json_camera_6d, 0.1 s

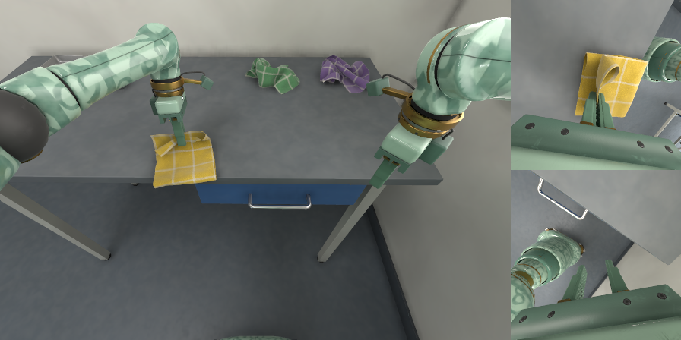R 235 7 424, -1 61 79, 71 -55 43, 36. L -188 -77 591, 3 80 60, 13 59 -79, 3. Base. Head 0 52. Camera 1323, 0 -62 -79
{"right": {"position": [0.235, 0.007, 0.424], "rotation": [-0.704, -0.566, 0.430, 0.711, -0.554, 0.433], "gripper": 0.036}, "left": {"position": [-0.188, -0.077, 0.591], "rotation": [0.992, -0.096, 0.084, 0.125, 0.594, -0.795], "gripper": 0.003}, "base": [0.000, 0.000, 0.000], "head": [-0.002, 0.908]}

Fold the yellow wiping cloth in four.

{"right": {"position": [0.235, 0.007, 0.424], "rotation": [-0.704, -0.566, 0.429, 0.710, -0.554, 0.434], "gripper": 0.036}, "left": {"position": [-0.188, -0.073, 0.599], "rotation": [0.992, -0.096, 0.084, 0.123, 0.543, -0.830], "gripper": 0.000}, "base": [0.000, 0.000, 0.000], "head": [-0.001, 0.908]}
